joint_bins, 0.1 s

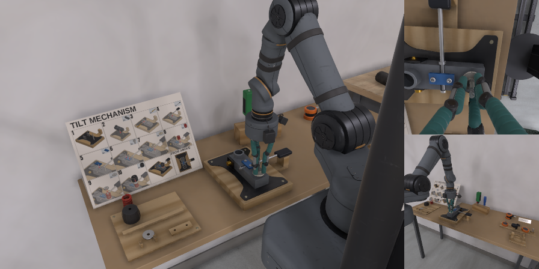R joints 29 -29 34 131 -2 17 -142, 485 -74 91, 1 1 -100, -70 -71 -1, 17. Torso joints 827. Base. Camera -222 477 772, 77 -38 -52, -47 -88 -5

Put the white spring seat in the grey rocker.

128 128 128 128 128 128 128 18 128 128 128 128
